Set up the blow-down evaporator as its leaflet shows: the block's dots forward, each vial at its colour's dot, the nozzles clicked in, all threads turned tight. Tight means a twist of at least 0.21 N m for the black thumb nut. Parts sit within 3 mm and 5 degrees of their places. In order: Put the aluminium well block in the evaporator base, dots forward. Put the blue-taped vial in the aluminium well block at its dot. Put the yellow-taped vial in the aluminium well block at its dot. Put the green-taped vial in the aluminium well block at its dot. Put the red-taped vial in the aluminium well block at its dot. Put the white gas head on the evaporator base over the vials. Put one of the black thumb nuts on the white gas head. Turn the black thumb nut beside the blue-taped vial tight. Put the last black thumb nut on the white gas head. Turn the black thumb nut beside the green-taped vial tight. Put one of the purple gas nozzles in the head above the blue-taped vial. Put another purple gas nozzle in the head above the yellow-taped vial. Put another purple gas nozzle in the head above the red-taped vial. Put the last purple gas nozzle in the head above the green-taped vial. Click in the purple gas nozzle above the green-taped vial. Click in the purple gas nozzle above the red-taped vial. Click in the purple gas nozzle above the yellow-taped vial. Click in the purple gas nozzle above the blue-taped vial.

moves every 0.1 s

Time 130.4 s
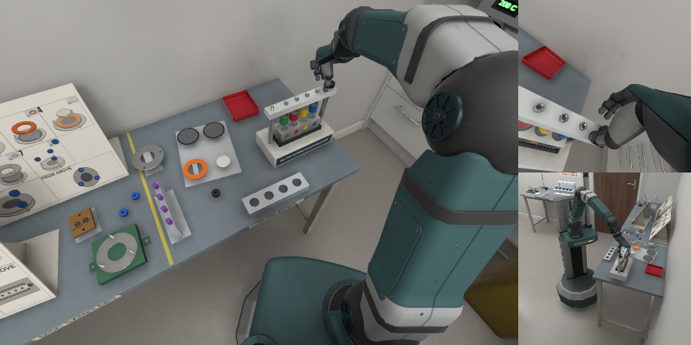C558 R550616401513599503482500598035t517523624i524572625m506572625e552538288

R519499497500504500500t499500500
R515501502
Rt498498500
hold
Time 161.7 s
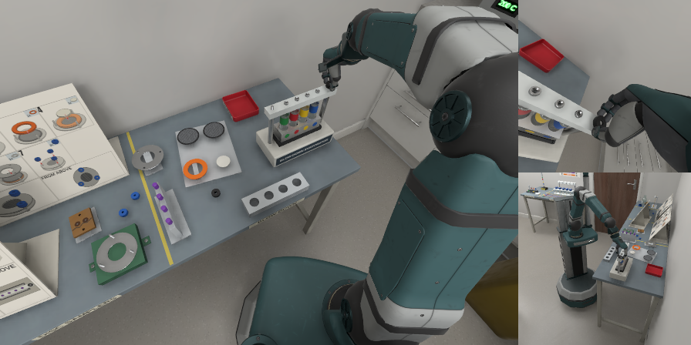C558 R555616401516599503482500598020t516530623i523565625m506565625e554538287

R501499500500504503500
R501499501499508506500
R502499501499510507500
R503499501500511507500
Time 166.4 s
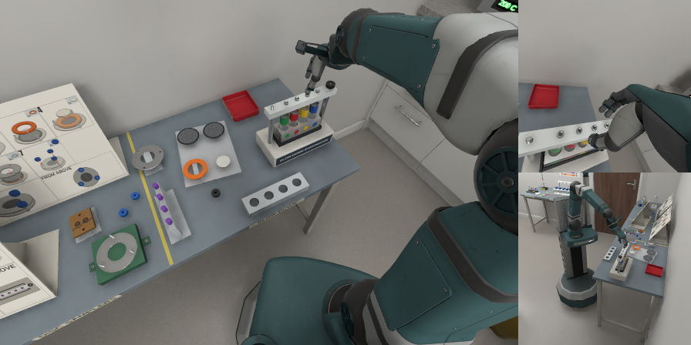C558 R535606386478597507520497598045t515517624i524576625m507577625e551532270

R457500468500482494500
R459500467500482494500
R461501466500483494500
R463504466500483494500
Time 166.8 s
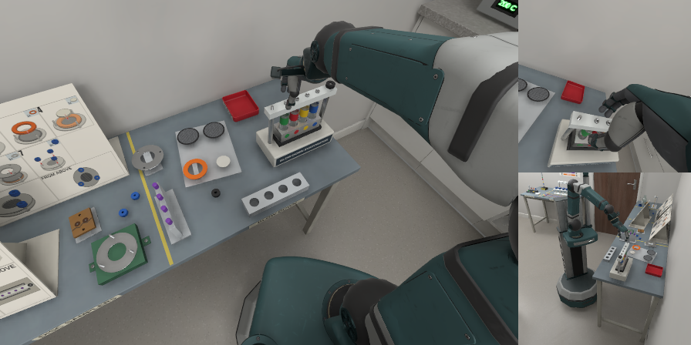C558 R519606372486599504494495600045t515517624i524576625m507577625e551531260

R464508468500482494500
R464514471501482494500
R464519473501483494500
R464526476501483495500
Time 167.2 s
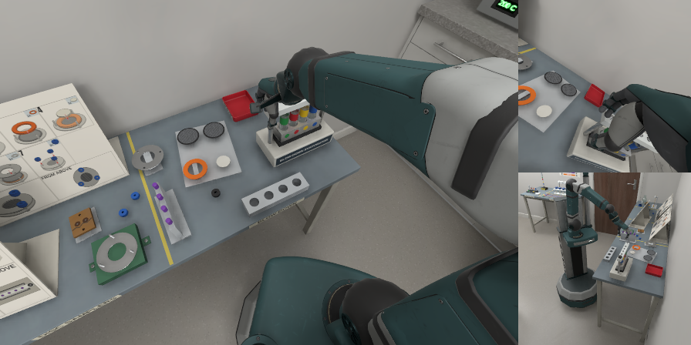C558 R506612360494600503469495595045t515517624i524576625m507577625e552531255

R464531479501483495500
R465536482501483495500
R465539483502483495500
R465541482502484495500
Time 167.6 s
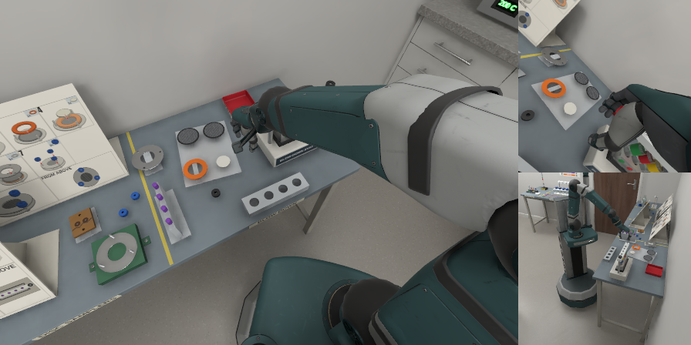C558 R492628353502600505446496584045t515517624i524576625m507577625e548531261

R466540481502484496500
R467539480503484496500
R468540479503484496500
R468540478503484496500
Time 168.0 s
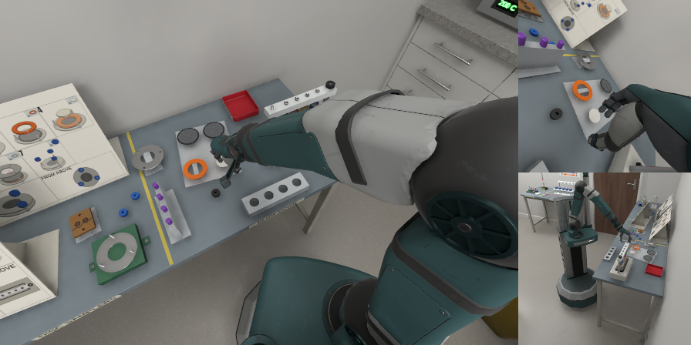C558 R480645345507599510428498569045t515517624i524576625m507577625e541533270

R469539478503484496500
R474534479502486496500
R479527482502489497500
R486518488501493498500
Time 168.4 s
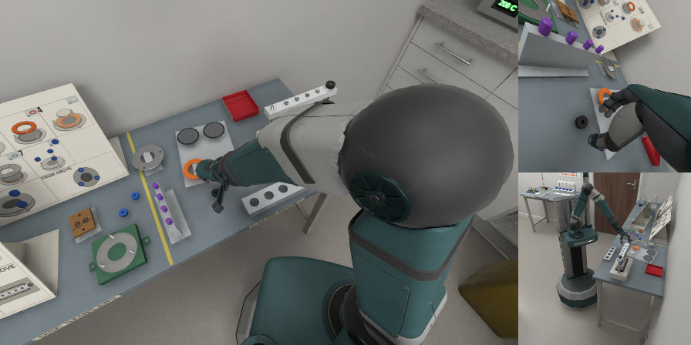C558 R470658338510598515416500554045t515517624i524576625m507577625e531537277

R492510492501496499500
R495504496
R498501498
R499500500500500500500
hold
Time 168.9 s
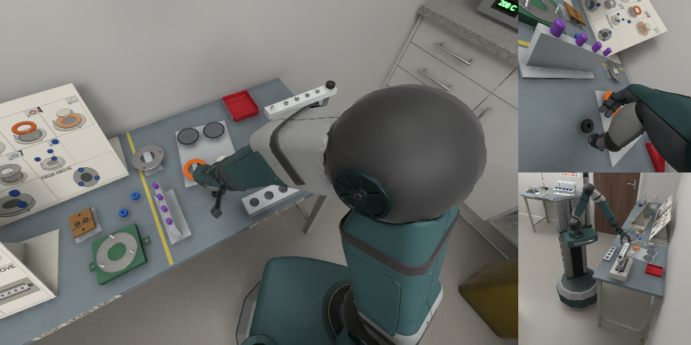C558 R469660337510598516415500552045t515517624i524576625m507577625e528538278

hold
hold
R500505500
R500511500
R500516500
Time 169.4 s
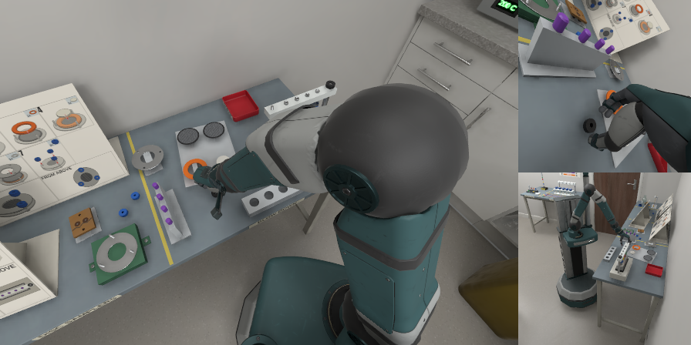C558 R468663337510598516415500552045t515517624i524576625m507577625e527539279

R500516500
R500515500
R500513500
hold
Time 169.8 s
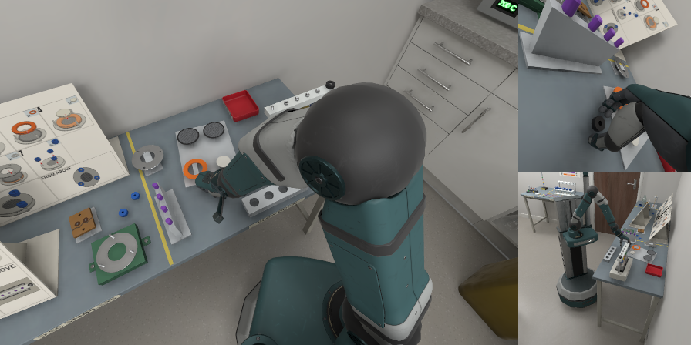C558 R468669337510598516415500552045t515517624i524576625m507577625e523542283

R500502500
Rt500505500i500495500m500495500
hold
Rt500505500m500495500
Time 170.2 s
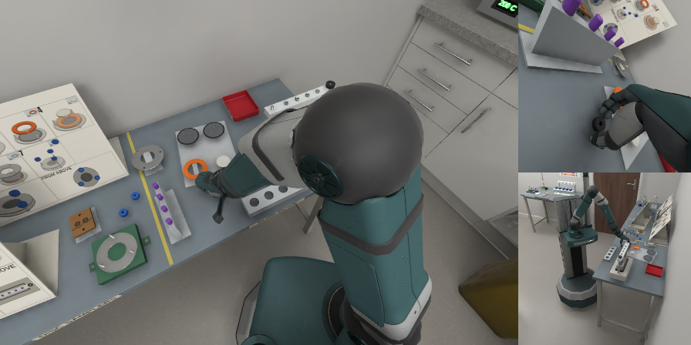C558 R468669337510598516415500552037t515521624i524573625m507572625e523542283

Rt500504500i500495500m500495500
Ri500495500m500495500
Rt500503500i500495500m500495500
Rt500503500i500495500m500495500
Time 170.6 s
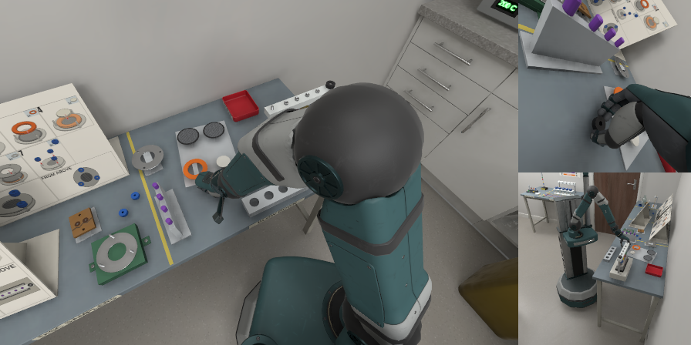C558 R468669337510598516415500552028t516525624i524568625m507567625e523542283

Rt500503500i500495500m500495500
Rt500503500i500495500m500495500
Rt499499500i500494500m500499500
Ri500494500
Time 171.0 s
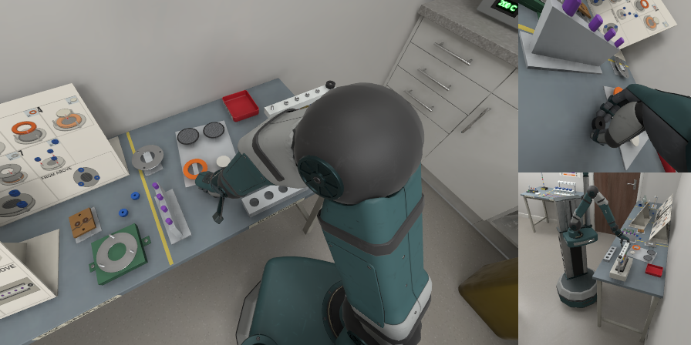C558 R468669337510598516415500552024t515525624i524563626m507564626e523542283

R501501500t500501500i500498500m500498500
Rt501508499i499498499m500496499
Rt502513497i499497498m499494497
Rt502515496i499494498m499493497
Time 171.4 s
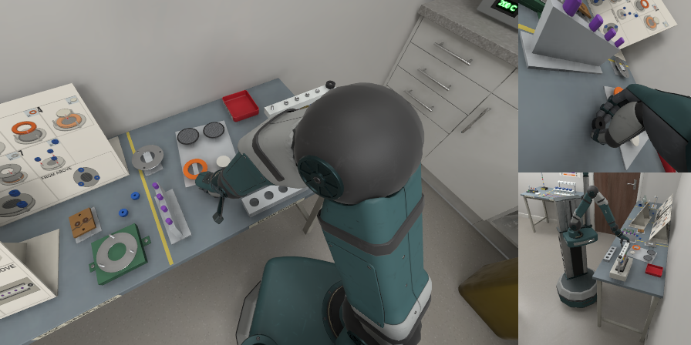C558 R468669337510598516415500552021t516526624i524563625m506562625e523542283

hold
Rt500513497i499493498
hold
hold
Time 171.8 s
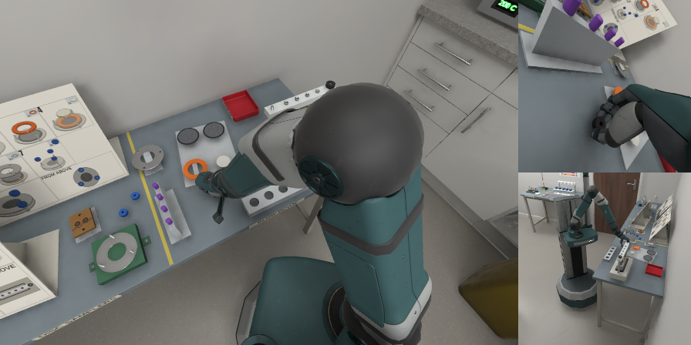C558 R468669337510598516415500552021t515527624i524562625m506563625e523542283

R501492500
R502483502
R505471508500502500500t501511498i499495499
R510464515500504500500t501509498i499496499m500494498
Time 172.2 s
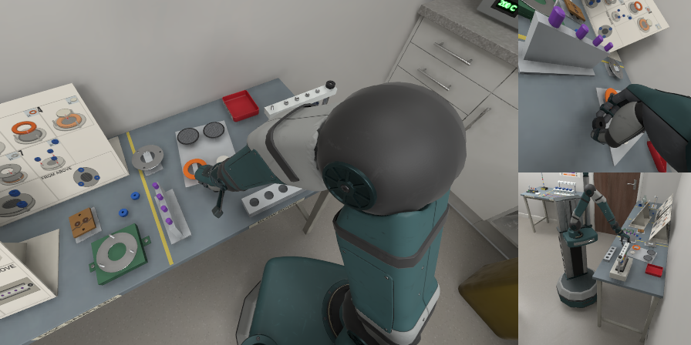C558 R470660339510598516416500554021t515526624i524562625m506562625e527539280

R516462523500507500500
R521463528500508500500m500495498
R524464531500509500500
R527465531500509500500t501511498i499495499m500494498
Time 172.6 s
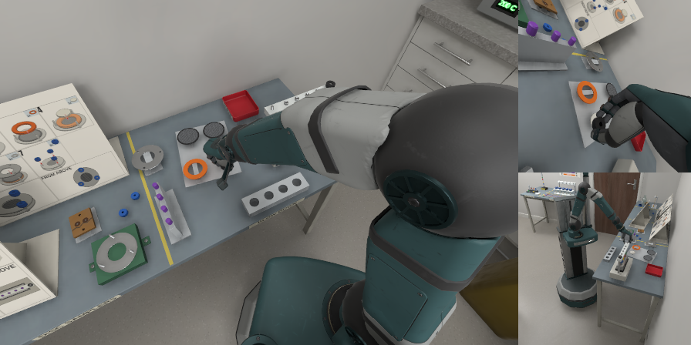C558 R478645350512598514423500563021t515526624i524562625m506562625e536535274

R528465530500509500500t501512497i499495498
R529465529500509500500t501514496i499494498m500493497
R530465528500509500500
R531466528500509499500
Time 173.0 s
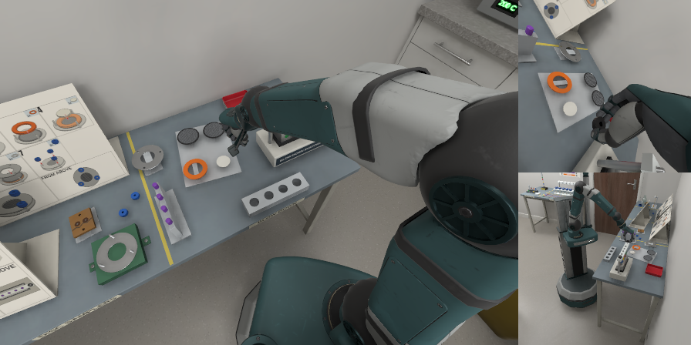C558 R490630362513598512432500573021t515527624i524562625m507562625e542533271

R532466527500508499500t501513497
R533466526500509500500
R534466524500509500500
R534467522500508500500
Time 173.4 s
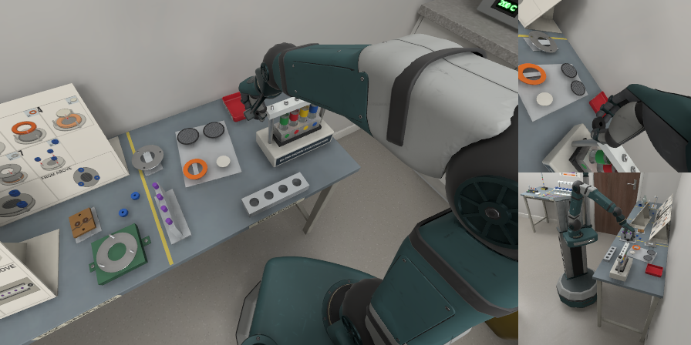C558 R503616372515598510442500581021t515526624i524562625m507562625e546532269

R531472519501507499500
R526480515501506500500
R516493510
R508503504t500509498i499496499m499495498
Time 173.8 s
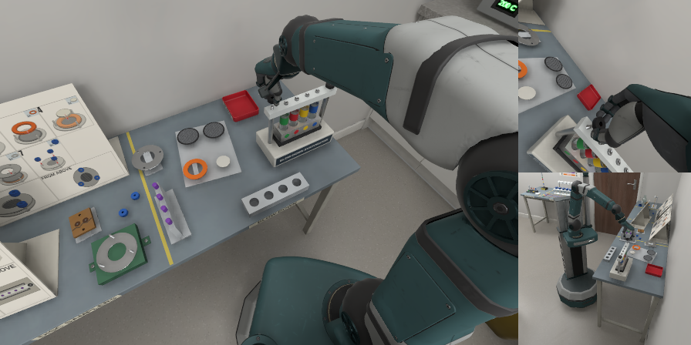C558 R511609377516598510447500585021t515526624i524562625m507562625e548532269

hold
R502502500500500500500
hold
hold
R500500500
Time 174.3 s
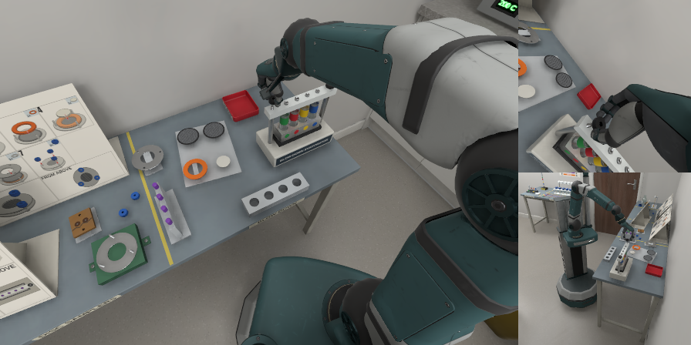C558 R512610377516598510448500585021t515526624i523562625m506562625e548532269

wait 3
R499504500
R498507500499500500500
R498509500
R499508500
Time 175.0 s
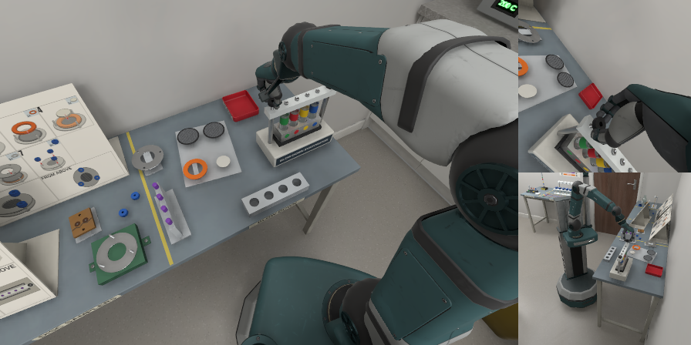C558 R511613377516598509448501585021t515526624i523562625m506562625e547533270

R500507500
R500506500
hold
hold
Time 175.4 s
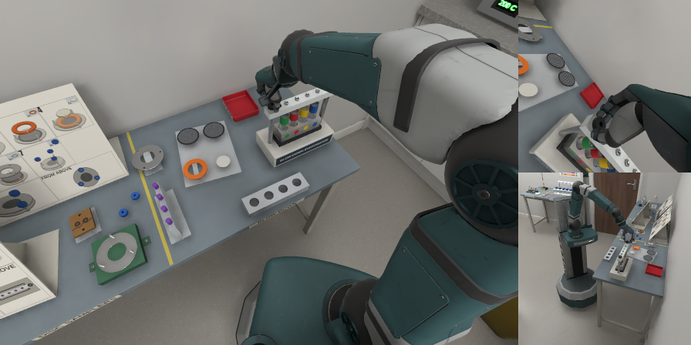C558 R511615377516598509448501585021t515526624i523562625m506562625e547533271

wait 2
Rt500507498i500497499m500496498
Rt500502500i500499500m500499500
Rt500499500i500501500m500501500
Rt500497500i500503500m500503500
Rt500495500i500505500m500505500
Rt500493500i500509500m500510500
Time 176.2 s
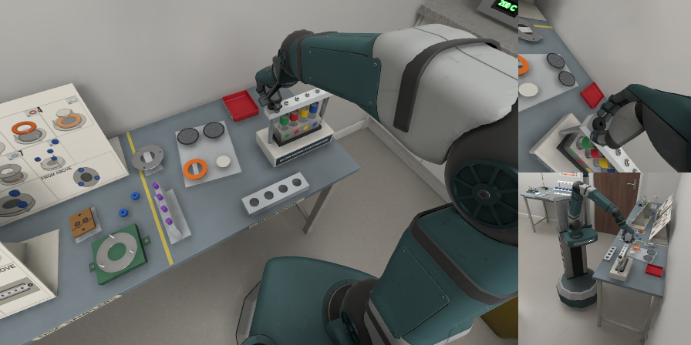C558 R511615377516598509448501585030t515522624i524567626m506567626e547533271

Rt500498500i500507500m500507500
R500500500
R501500499
R505499494499504503500
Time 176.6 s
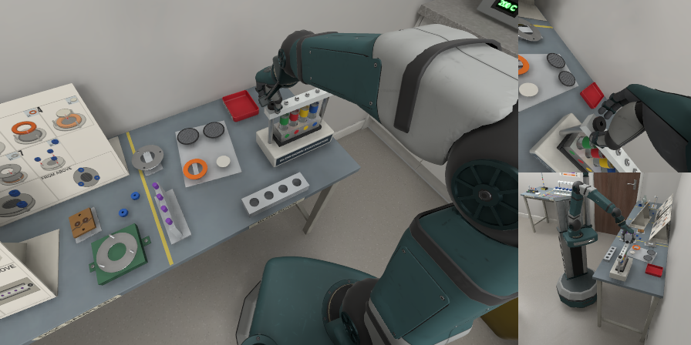C558 R511615377516598509448501585037t515521624i524572626m506573626e547533271

R510498490498508505500
R517498494498509504500
R520500504499507501500m500498499
R509500520500503500500i499493499m500497499
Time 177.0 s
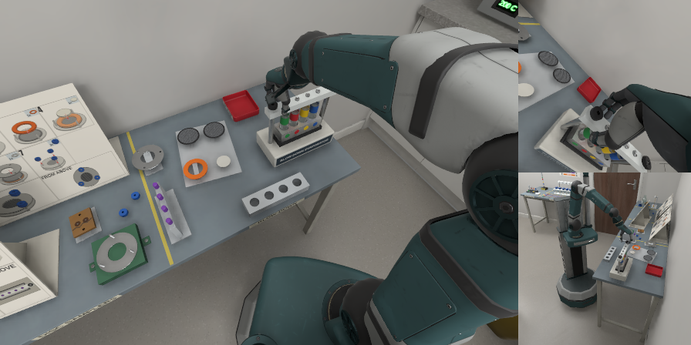C558 R517615377512599506458500591039t515521624i525577626m506573625e549532268

R493500530500499500500i499491499
R481501518500497500500i499496499
R479501497500496500500i499500500
R478498487501495500500t502501500i500501500
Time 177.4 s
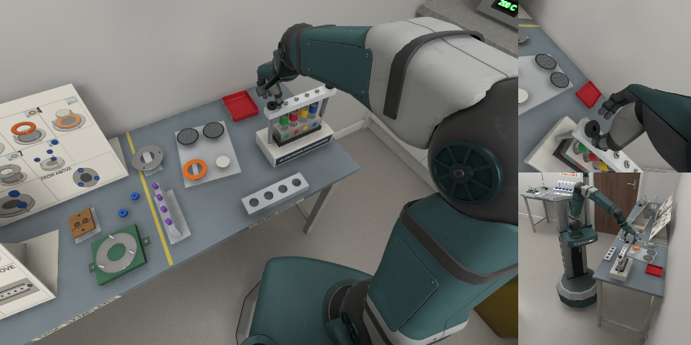C558 R510615381512599506454500589040t508517624i523571625m506572625e545534275

R477499488501495500500t508503500
R490499479500497500500t510508500
R509500470500500500500t507511499i500501500
R520499481500503500500t501504500
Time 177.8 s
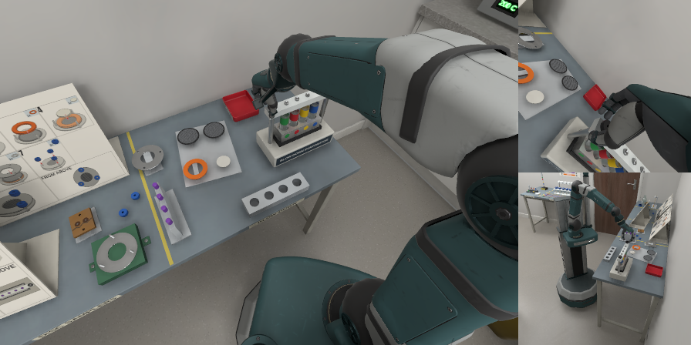C558 R509615372511599507451499587037t518523624i524572625m507576626e547532268

R521500503500505500500t498500500
R525502513499506500500
R526500511499506500500m499491498
R511500520i499495500m499493499
